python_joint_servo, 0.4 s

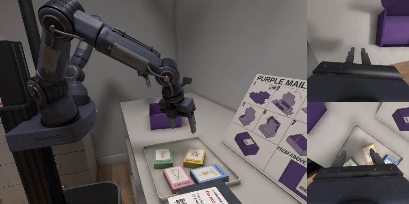R joints 41 38 22 83 -18 45 -58, 543 -388 110, 27 23 -94, 66 -75 0, 74. L joints -3 29 0 100 -26 42 6, 512 203 164, 21 -5 -98, -23 -97 0, 20. Torso joints 510. Base. Camera 355 -976 387, 14 95 -28, 98 -17 -8
right.servo_j([0.712, 0.663, 0.387, 1.456, -0.313, 0.785, -1.014])
right.gripper.move(0.074)
left.servo_j([-0.049, 0.502, 0.008, 1.751, -0.461, 0.740, 0.106])
left.gripper.move(0.020)
torso.move(0.510)
base.move(0.000, 0.000, 0.000)

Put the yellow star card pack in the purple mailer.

right.servo_j([0.787, 0.873, 0.460, 1.095, -0.344, 1.064, -1.424])
left.servo_j([-0.049, 0.478, -0.024, 1.757, -0.460, 0.746, 0.166])
